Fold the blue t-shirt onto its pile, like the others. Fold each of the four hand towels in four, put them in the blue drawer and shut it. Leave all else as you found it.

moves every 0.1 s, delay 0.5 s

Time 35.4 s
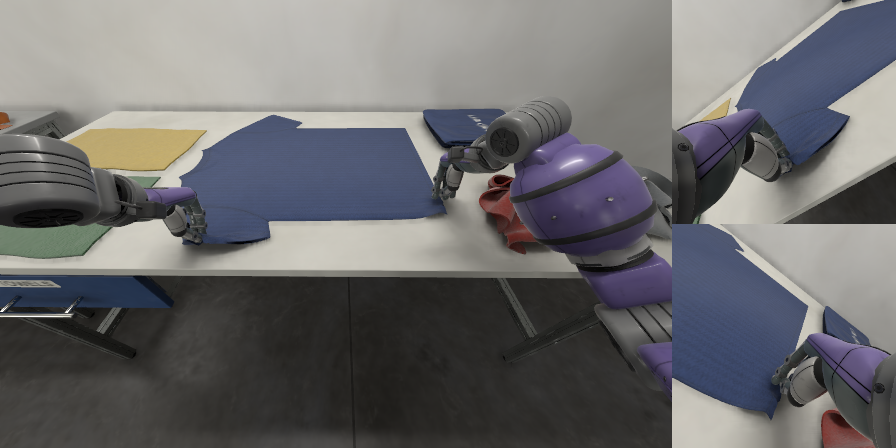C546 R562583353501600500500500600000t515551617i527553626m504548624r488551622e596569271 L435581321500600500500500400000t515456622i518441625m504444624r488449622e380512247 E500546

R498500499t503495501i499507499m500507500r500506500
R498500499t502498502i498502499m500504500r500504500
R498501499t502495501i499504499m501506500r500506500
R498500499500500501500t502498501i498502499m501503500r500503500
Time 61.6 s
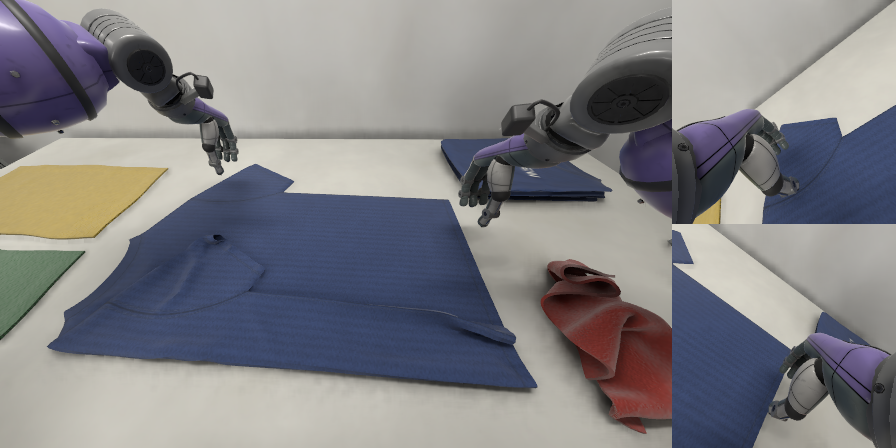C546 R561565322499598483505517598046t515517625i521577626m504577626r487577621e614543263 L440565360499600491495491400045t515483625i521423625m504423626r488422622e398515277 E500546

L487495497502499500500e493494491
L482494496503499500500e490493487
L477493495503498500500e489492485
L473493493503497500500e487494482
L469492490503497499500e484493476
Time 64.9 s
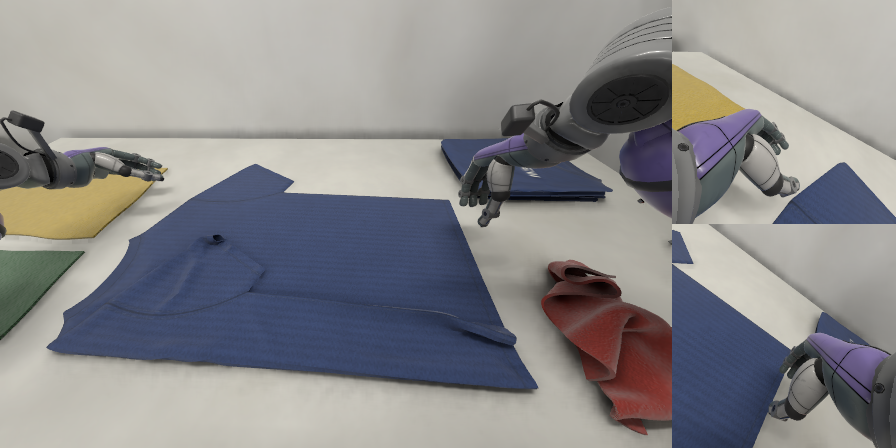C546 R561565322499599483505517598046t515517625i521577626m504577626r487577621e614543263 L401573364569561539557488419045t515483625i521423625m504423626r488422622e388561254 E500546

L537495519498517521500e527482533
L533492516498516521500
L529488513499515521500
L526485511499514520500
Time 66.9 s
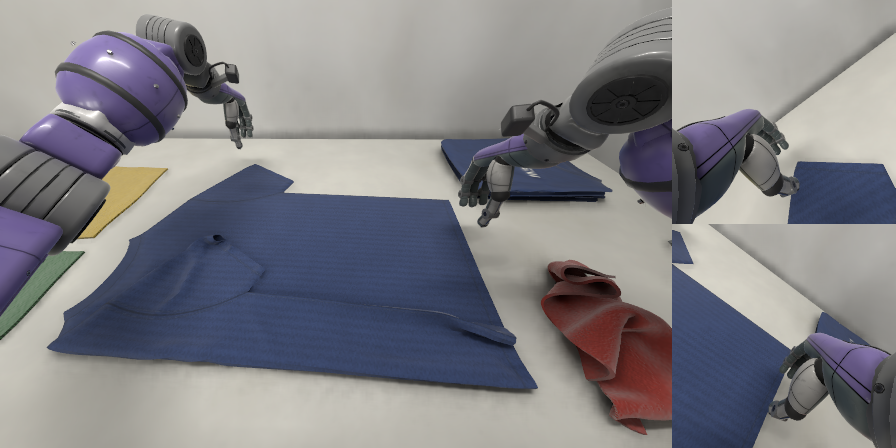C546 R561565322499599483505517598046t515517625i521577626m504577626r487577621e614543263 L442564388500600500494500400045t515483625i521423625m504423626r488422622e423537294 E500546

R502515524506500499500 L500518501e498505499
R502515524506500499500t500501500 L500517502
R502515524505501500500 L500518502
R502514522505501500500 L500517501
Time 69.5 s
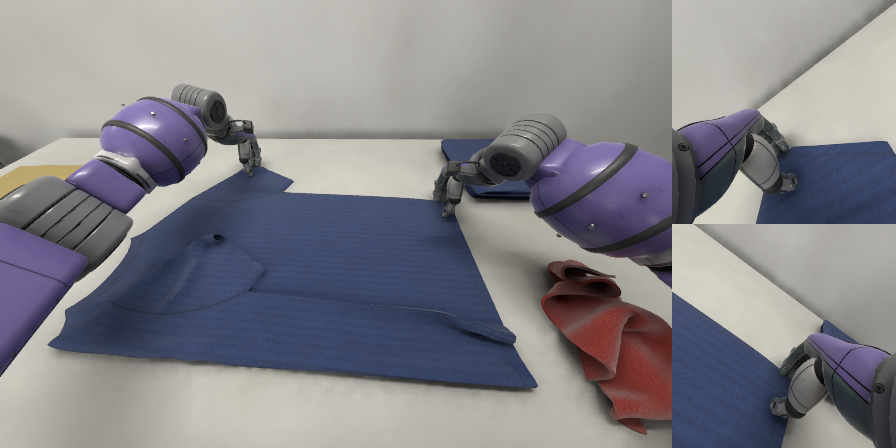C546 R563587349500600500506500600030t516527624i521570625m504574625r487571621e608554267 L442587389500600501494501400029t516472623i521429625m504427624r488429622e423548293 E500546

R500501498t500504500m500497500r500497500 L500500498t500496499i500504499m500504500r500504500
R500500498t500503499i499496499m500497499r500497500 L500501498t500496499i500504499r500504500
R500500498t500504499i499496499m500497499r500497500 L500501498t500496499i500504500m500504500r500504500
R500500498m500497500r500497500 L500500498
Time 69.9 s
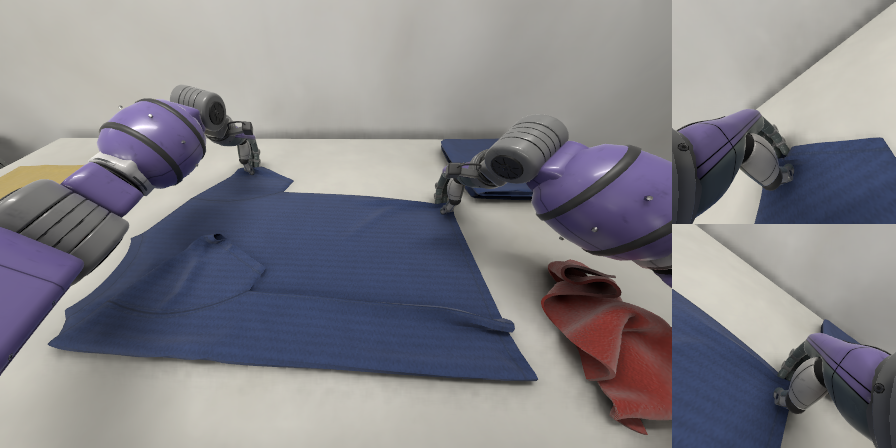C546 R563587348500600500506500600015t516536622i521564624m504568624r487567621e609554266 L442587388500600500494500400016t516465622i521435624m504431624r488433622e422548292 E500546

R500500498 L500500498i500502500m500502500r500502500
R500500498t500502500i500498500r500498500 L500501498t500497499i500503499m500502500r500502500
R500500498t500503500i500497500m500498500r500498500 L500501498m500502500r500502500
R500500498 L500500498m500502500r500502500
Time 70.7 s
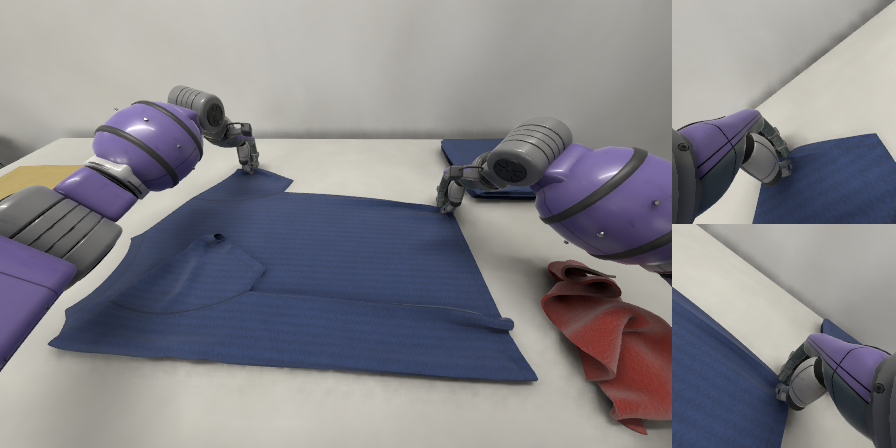C546 R563587346500600500506500600003t516542621i520558624m504561624r487559622e609554265 L442587386500600500494500400002t516458621i521442624m504439624r488441622e420549291 E500546

R500501499i500494498m500498499 Lt500495499i500505499
Rt500506498r500498500 Lm500502500
Ri500493498m500498500 Lr500501500
Lt501494498i500506498m500503500r500502500
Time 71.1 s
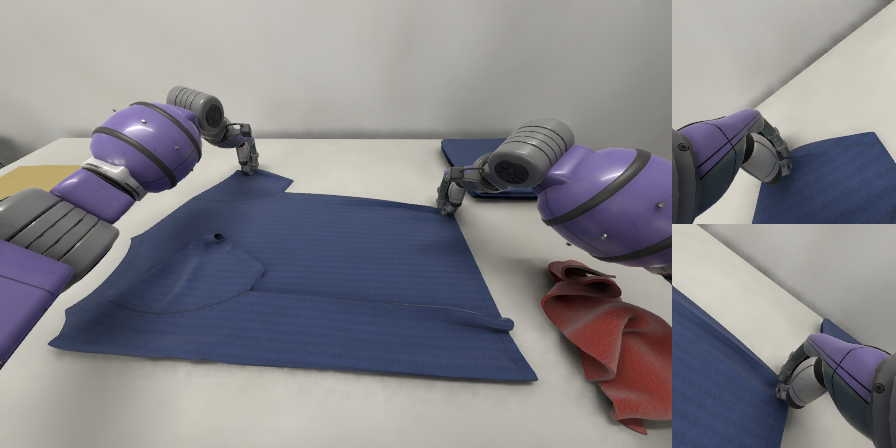C546 R563587345500600500506500600001t516542621i520558624m504559624r487557622e610554264 L442587386500600500494500400001t516457621i521442624m504441624r488442622e419550290 E500546

Rm500498500
Rt500507498r500499500 Lr500502500
Lt500493497i499507498m500502499
Ri500493498
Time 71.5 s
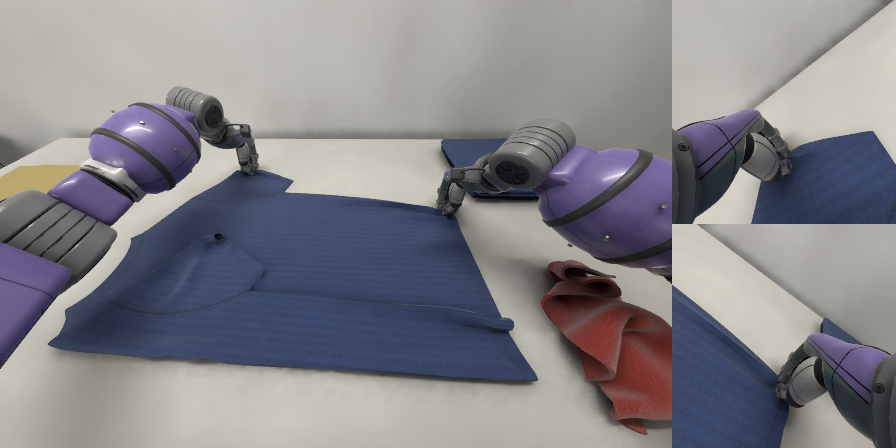C546 R563587345500600500506500600000t516542622i521557625m504558624r487555622e610554264 L442587385500600500494500400000t516457622i521443625m504442624r488444622e419550290 E500546

Rm500498499r500499500
Rt500507497m500497499
R500499500t500508497i499492497 L500495500
R500498500 L500488499
R500496500 L500483499
R500496500 L499482498
R500496499501500500500 L499483497
R500497499 L500483496
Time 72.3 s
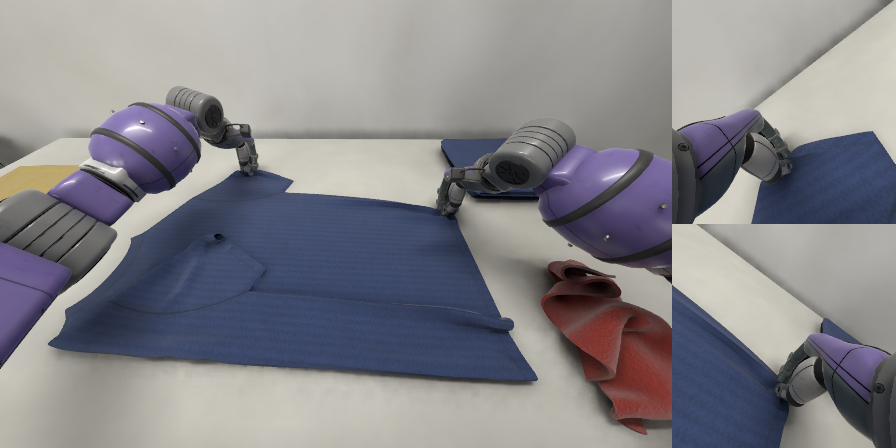C546 R563587345500600500506500600000t516542622i521557625m504556624r487553622e610554264 L442586385500600500494500400000t516458622i521443625m504444624r488447622e419549290 E500546

R500497499501500500500 L500483495501500500500
R500497498501500500500 L500483494
R500497498502500500500 L500485493
R500497498 L500484492501500500500
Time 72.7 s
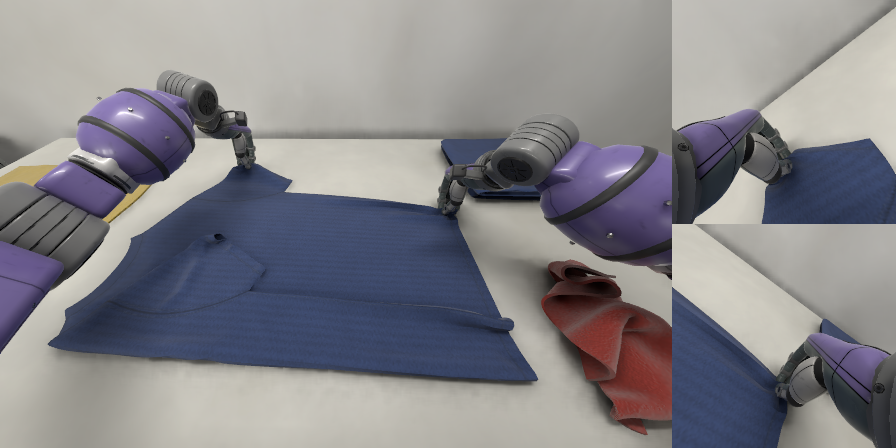C546 R563585345500600500506500600000t516542622i521557625m504556624r487553622e610554264 L442579384500600500494500400000t516458622i521443625m504444624r488447622e418547290 E500546

L500489494
R500499499
hold
L500500500
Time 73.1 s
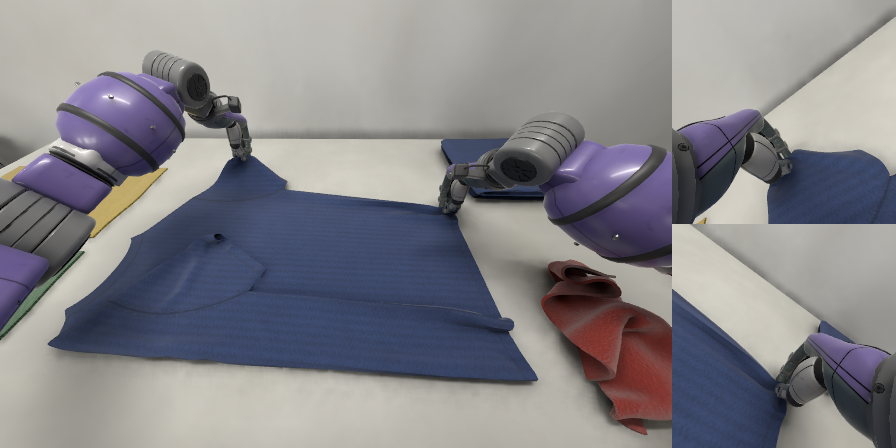C546 R563584344500600502506498600000t516542622i521557625m504556624r487553622e611553264 L442572382500600501495501400000t516458622i521443625m504444624r488447622e415545289 E500546

hold
R500500500501500500500 L499498499
R500498499502500500500 L499491494501500500500
R500496497502500500500 L499483488502500500500e487494493
R500496495503500500500 L499480483502500500500
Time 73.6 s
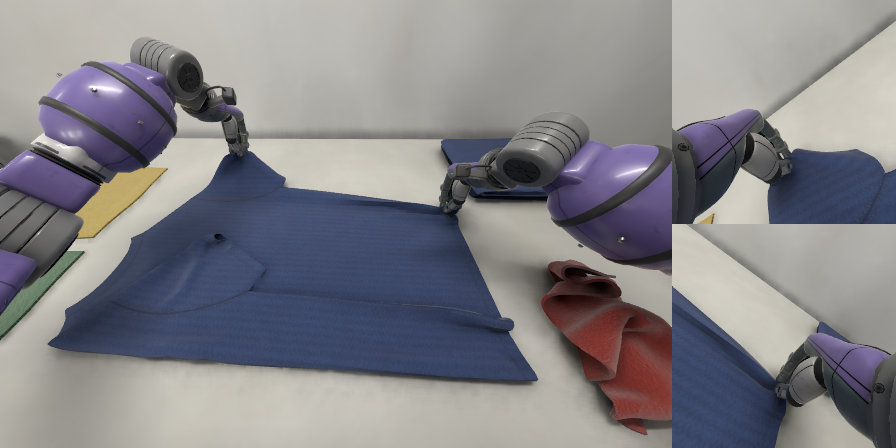C546 R563583344500600503506497600000t516542622i521557625m504556624r487553622e611553263 L442569380500600502494502400000t516458622i521443625m504444624r488447622e414544289 E500546

R499496495504500500500 L499479481502500499500
R500497495504500500500 L499481480502501499500
R500496495504500500500 L499482479502500500500
R499497494504500500500 L499484477503500500500
R499497494504500499500 L499485476503500500500
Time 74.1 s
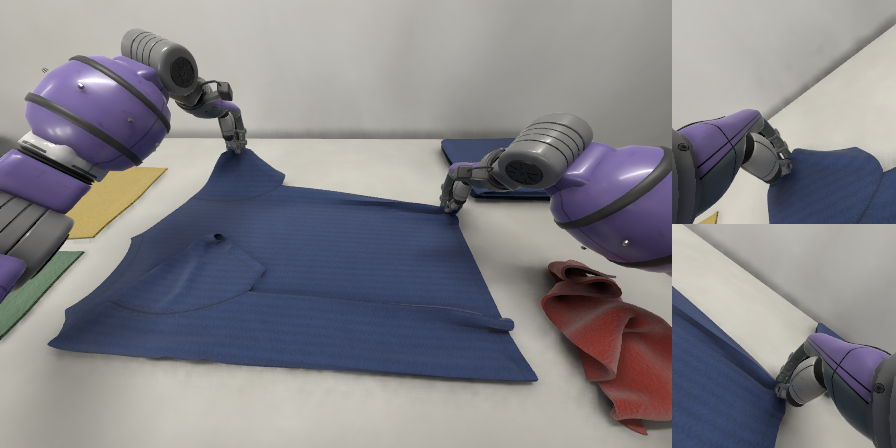C546 R563583343500600505506495600000t516542622i521557625m504556624r487553622e612553262 L442566378500600504494504400000t516458622i521443625m504444624r488447622e411544287 E500546

R500497494504500499500e506495493 L498486475503500500500
R500497493505500500500 L498487474503500499500
R500497493505500500500 L498488473503500499500
R500497493505500500500 L499490473503500500500
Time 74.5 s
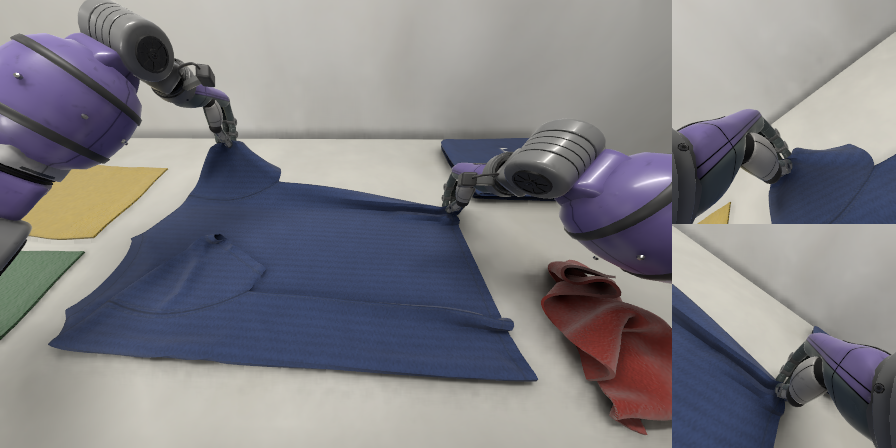C546 R562581341500599512506488599000t516542622i521557625m504556624r487553622e614552259 L441557368500600508494508400000t516458622i521443625m504444624r488447622e403542281 E500546

R500498493505500500500 L499492472503500500500
R499499492505500500500 L498494471503501500500e483497479
R500499492506500499500 L498494471503501499500e483495478
R500499493505500499500 L498496473503500499500e485496479
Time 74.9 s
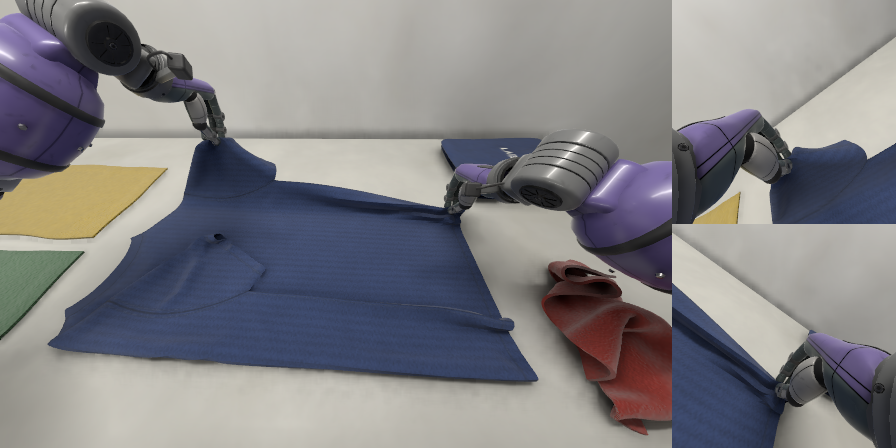C546 R562579338501598519506481598000t516542622i521557625m504556624r487553622e616551255 L440551357501599514495514401000t516457622i521443625m504444624r488447622e396542274 E500546

R500500496503500500500 L499498483
hold
hold
hold
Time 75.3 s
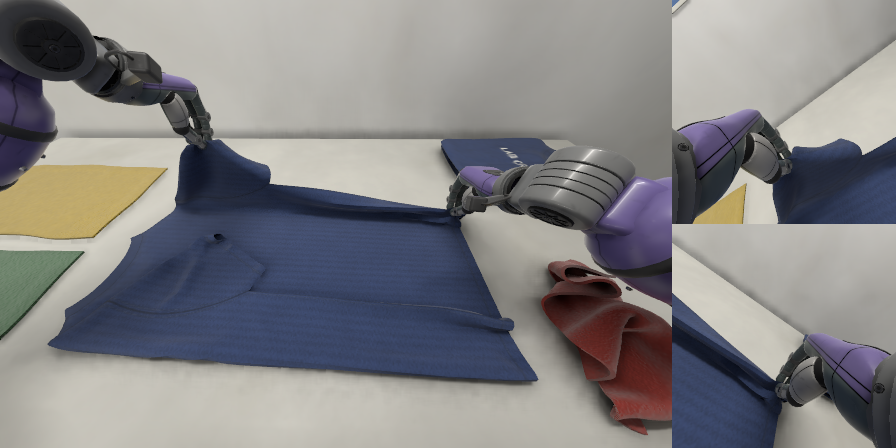C546 R562579336501596526506474596000t516542622i521557625m504556624r487553622e619550251 L440547345501598520494520402000t516457622i521443625m504444624r488447622e388541266 E500546

hold
hold
hold
hold
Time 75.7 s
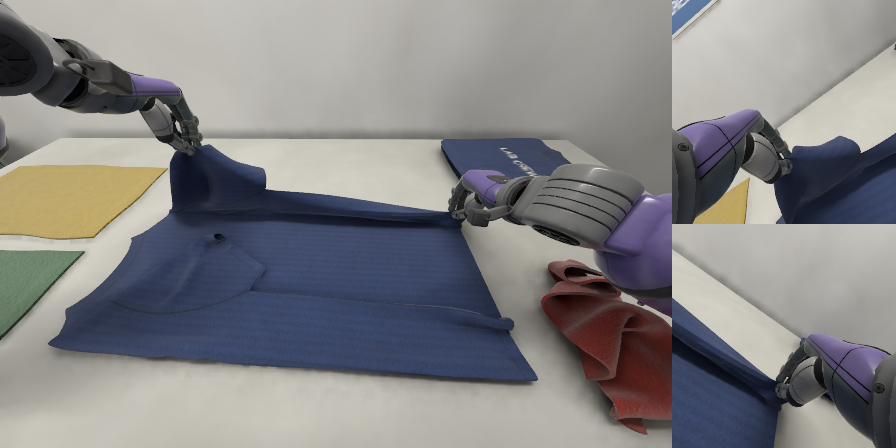C546 R562578334502595530506470595000t516542622i521557625m504556624r487553622e619550249 L439546339501598522495522403000t516457622i521443625m504444624r488447622e386541262 E500546

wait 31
B499500500
R499500501 L499500501 B498499500
R497499502 L498500502 B498498500
R497500504 L497500503 B497497500
R496500505 L496500505 B496496500
R495500505 L495500505 B494495500
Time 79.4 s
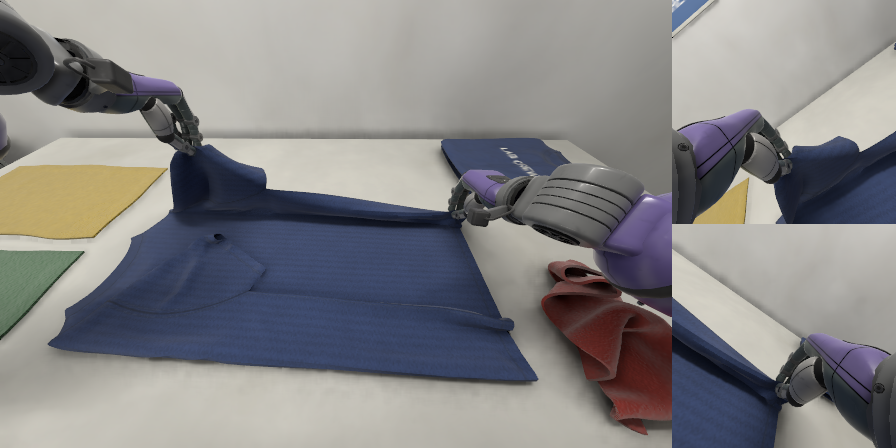C546 R562578334502595530506470595000t516542622i521557625m504556624r487553622e619550249 L439546340501598521494521402000t516457622i521443625m504444624r488447622e386541262 E500546

R494500506 L494499506 B493494500
R494500508 L493500507 B492493499
R492500509 L492500509 B492493499
R492500510 L491500510 B491492500
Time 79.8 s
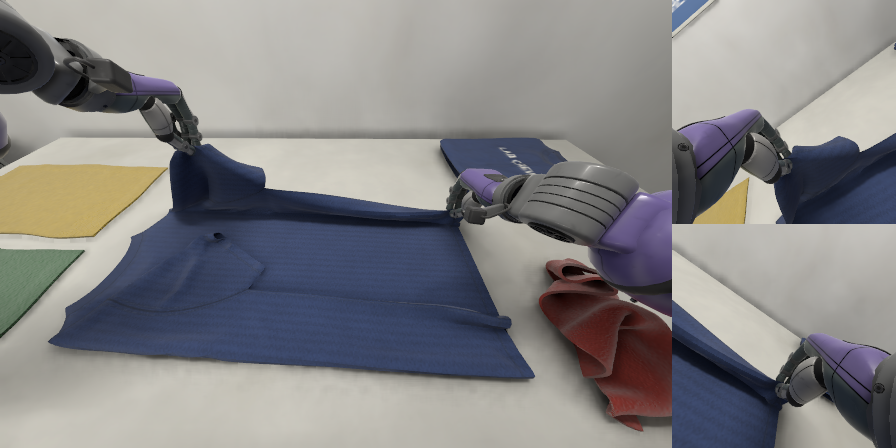C546 R561578335502595530506470595000t516542622i521557625m504556624r487553622e618551251 L438546341501598521494521402000t516457622i521443625m504444624r488447622e387541262 E500546

R490500511 L490500510 B490491500
R490500511 L490500510 B489490500
R490500511 L490499511 B488490499
R489500512 L489499512 B488490499
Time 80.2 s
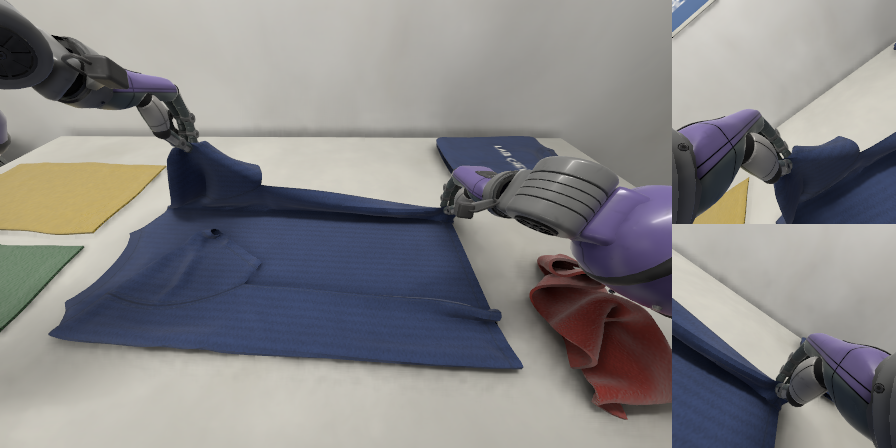C546 R558578339502595530506470595000t516542622i521557625m504556624r487553622e616553255 L435546344502598521494521402000t516457622i521443625m504444624r488447622e387541262 E500546

R488499512501499500500 L489500512 B488489500
R488500513 L488500513 B487489500
R489500513 L489499512 B487489500
R489499512 L489499512 B487489499
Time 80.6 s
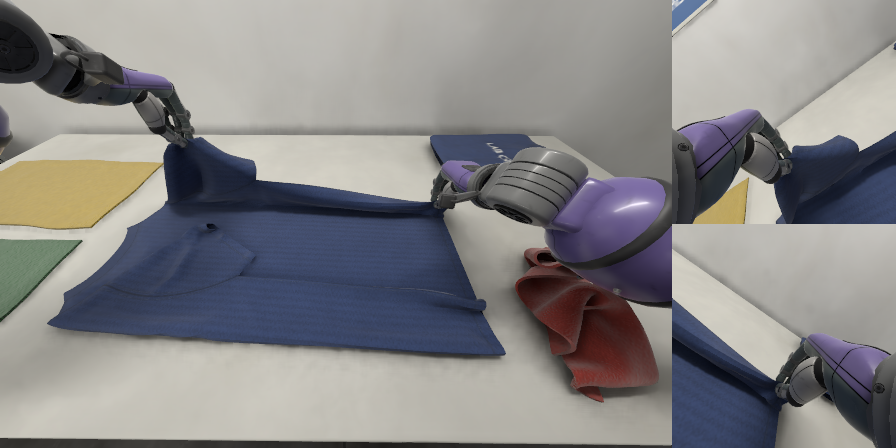C546 R554578343502595530506470595000t516542622i521557625m504556624r487553622e612556261 L431546348502598521494521402000t516457622i521443625m504444624r488447622e387541263 E500546

R488500513 L488501513501499500500 B488489499
R489500513 L489500512 B488489499
R489500512e489499512 L489500511 B488489500
R489500511 L489500511 B488489500
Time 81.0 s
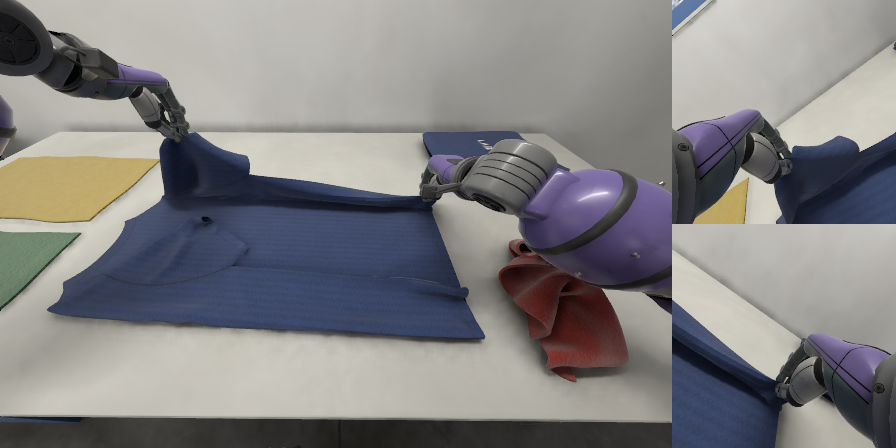C546 R550578348501595530505470595000t516542622i521557625m504556624r487553622e607558265 L427546353502598521494521402000t516457622i521443625m504444624r488447622e388541264 E500546

R490500510 L490500510 B489490500
R490500511 L490500511 B490491499
R491500511 L490500510 B490492499
R492500509 L492500509 B491492500
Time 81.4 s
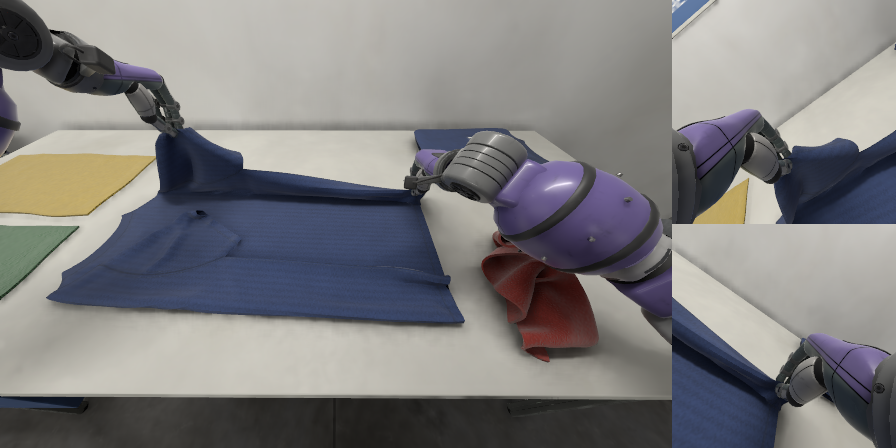C546 R545578354501595530505470595000t516542622i521557625m504556624r487553622e601559272 L422546359502598522495522403000t516457622i521443625m504444624r488447622e390541266 E500546

R493499507 L493500507 B492493500
R494500507 L494500507 B493494500
R494501506 L494501506 B494495500
R495500505 L496500504 B495496500
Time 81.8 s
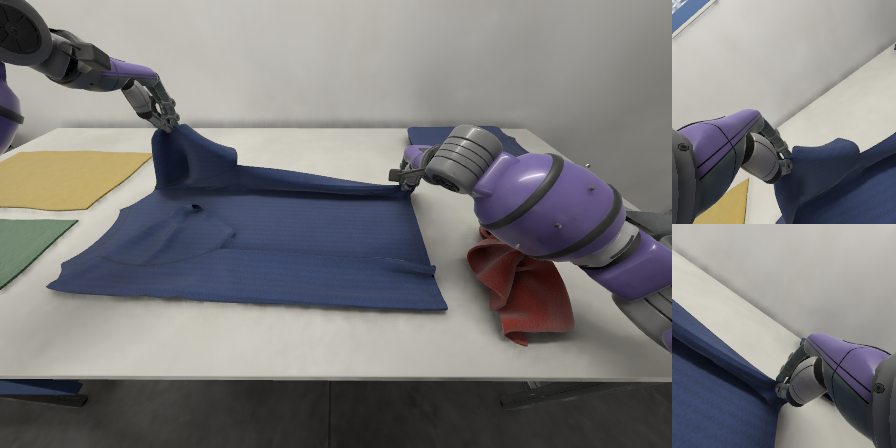C546 R540578359501595530505470595000t516542622i521557625m504556624r487553622e597560276 L417546363502598522495522403000t516457622i521443625m504444624r488447622e391541268 E500546

R497500504 L497500504 B496497500
R498500503 L498500503 B498498500
B499498500
L499500501
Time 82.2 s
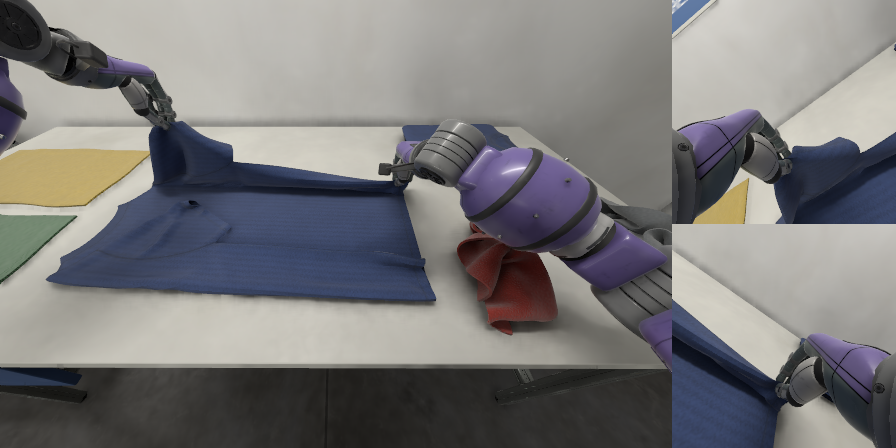C546 R537578362501595530505469595000t516542622i521557625m504556624r487553622e593560279 L414546366501598522495522403000t516457622i521443625m504444624r488447622e392540270 E500546

hold
hold
hold
hold
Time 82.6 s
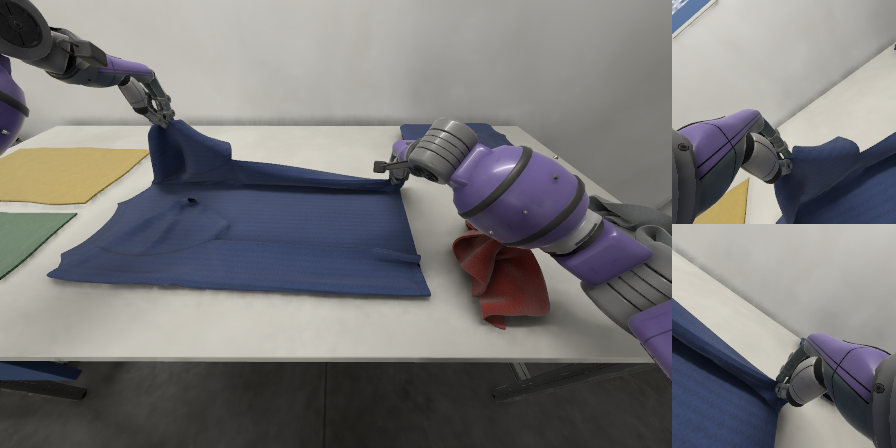C546 R536578364501595531505469595000t516542622i521557625m504556624r487553622e592560280 L413546368501598522495522403000t516457622i521443625m504444624r488447622e392540271 E500546

hold
hold
R500500497501500500500 L500500489
R500500494502500500500 L499500477501500500500
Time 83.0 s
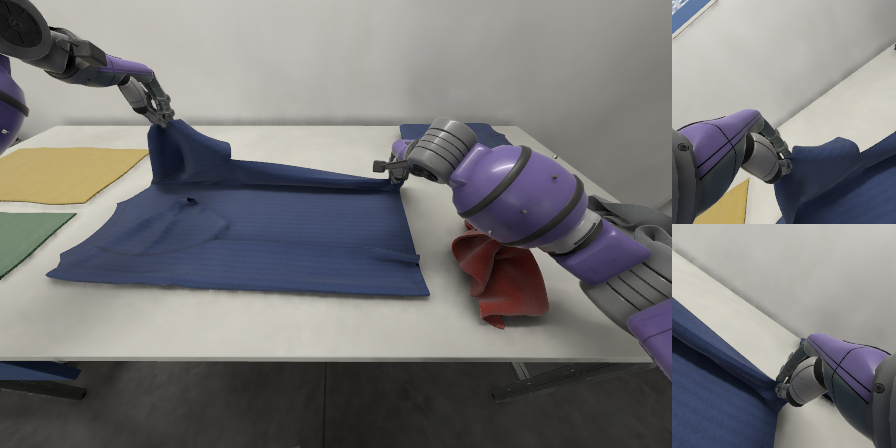C546 R536578364501595531505469595000t516542622i521557625m504556624r487553622e592560280 L413546368501598522495522403000t516457622i521443625m504444624r488447622e392540271 E500546

R500499493503500500500 L498500473502500500500
R499500493503500500500 L498501474502500500500
R500501494503500499500 L499504475502500500500
R500500494502500499500 L499505475
R500500494502500500500 L499506476501500500500
R500501494503500500500 L498506477502500500500
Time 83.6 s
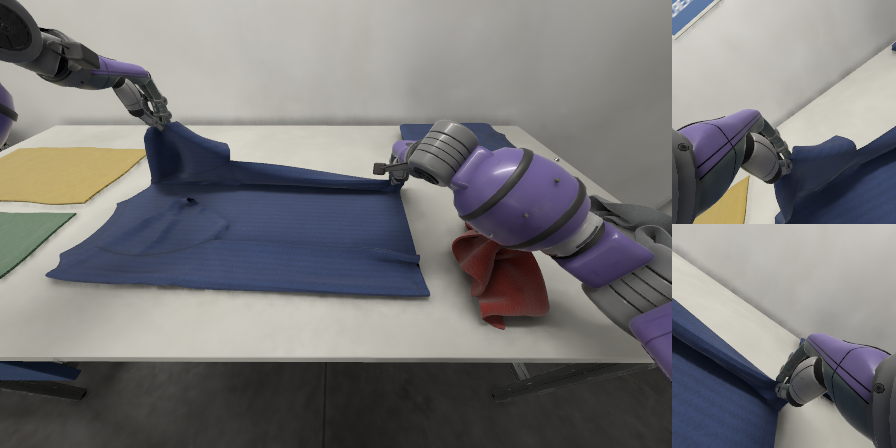C546 R536578362501595533505467594000t516542622i521557625m504556624r487553622e593561279 L413546362501597523495523403000t516457622i521443625m504444624r488447622e387541264 E500546

R500502494503500500500 L499508477
R499501495502500500500 L499509477501501499500
R499501495502500500500 L499511478502501499500
R500501495502500500500 L499512480
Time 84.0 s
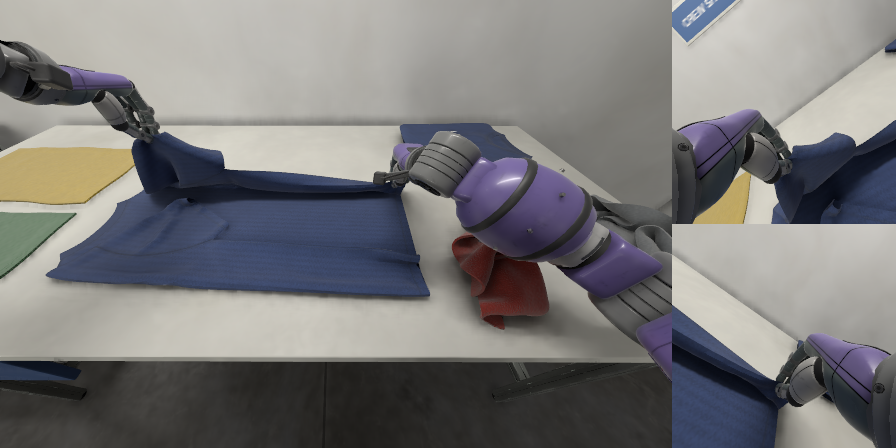C546 R536578359502593536505464593000t516542622i521557625m504556624r487553622e594562277 L412548351501597526495526404000t516457622i521443625m504444624r488447622e381541253 E500546

R500502495502500500500 L499512481501500500500
R500502495502500500500 L499514481501500500500
R500503496502500500500 L499515483501500500500
R500503496502500500500 L499515484501500500500
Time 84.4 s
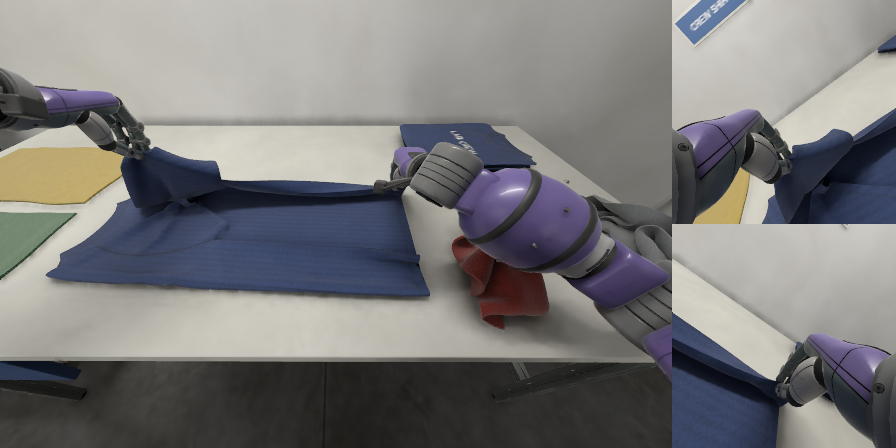C546 R535579357502592540505460592000t516543622i521557625m504556624r487553622e595564275 L412552341501596529495529404000t516457622i521443625m504444624r488447622e376536239 E500546

R500502497502500499500 L499516485501500499500
R500502497502500500500 L499517486
R500503497 L499518487
R500504497501500500500r500499500 L500519488501500500500
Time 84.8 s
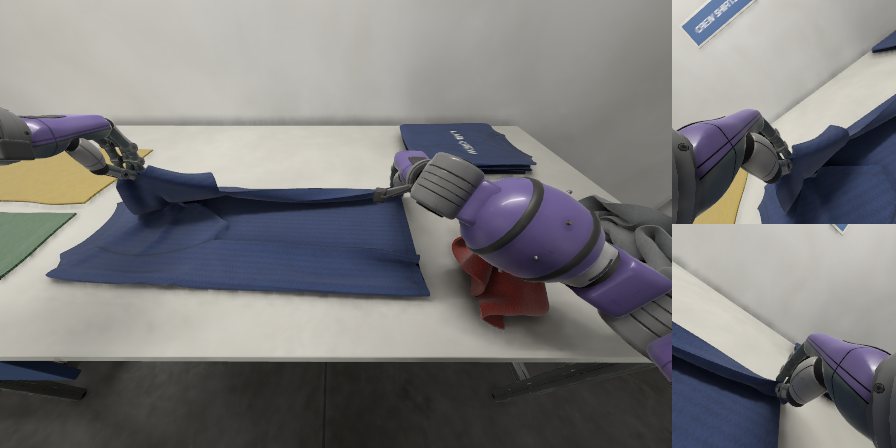C546 R536579355502590543505457590000t516543622i521557625m504556624r487553622e597565273 L411557333501595531495531405000t516457622i521443625m504444624r488447622e374528228 E500546

R500503498 L500519491
R500503498501500500500 L500520492
R499503498501500500500 L499520494
R499504499 L499520495t501493498
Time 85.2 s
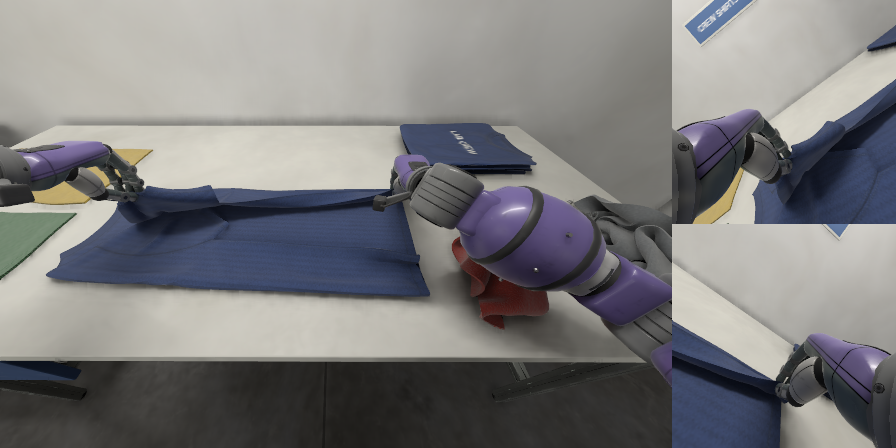C546 R536580354502589545505455589000t516543622i521557625m504556624r487553622e597566272 L411564327502595533495533406000t516457622i521443625m504444624r488447622e375520221 E500546

R500504500 L500520496
R500504500 L500520497
L500512499t501492497m500502499r500501500
L500504500
